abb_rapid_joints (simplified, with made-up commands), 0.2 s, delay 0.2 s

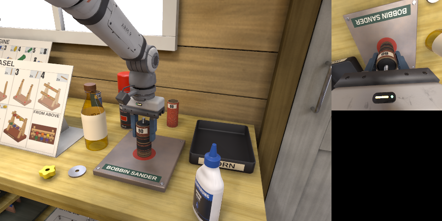R joints 18 28 97 0 55 0, 578 -169 85, 0 0 -100, 31 95 0, 46. Torso joints 492. Camera 25 -279 418, 91 8 -41, 9 -100 2
MoveAbsJ [18.0,28.0,97.1,-0.1,55.1,0.0], v10, fine, tool0;
g_MoveTo 46.2;
Set_torso [491.9];

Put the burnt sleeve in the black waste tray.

MoveAbsJ [18.0,27.6,96.8,-0.1,55.7,0.0], v10, fine, tool0;
g_MoveTo 39.9;
